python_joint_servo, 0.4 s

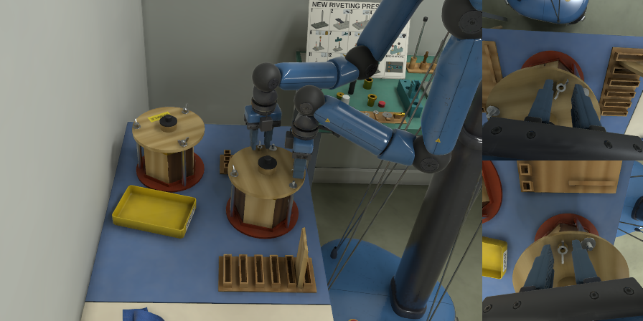R joints -34 21 80 0 -102 -75, 481 57 193, 0 -1 -100, -95 -32 0, 30. L joints -11 -9 119 0 -111 11, 367 160 200, 0 0 -100, 0 100 0, 30. Torso joints 828. Base. Camera 448 1275 1149, 5 -76 -64, -99 -11 5
right.servo_j([-0.600, 0.375, 1.403, -0.005, -1.781, -1.302])
right.gripper.move(0.030)
left.servo_j([-0.194, -0.150, 2.076, -0.004, -1.930, 0.190])
left.gripper.move(0.030)
torso.move(0.828)
base.move(0.000, 0.000, 0.000)

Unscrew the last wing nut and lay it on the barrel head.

right.servo_j([-0.614, 0.422, 1.394, -0.002, -1.821, -0.602])
right.gripper.move(0.033)
left.servo_j([-0.003, -0.187, 2.159, -0.002, -1.975, 0.166])
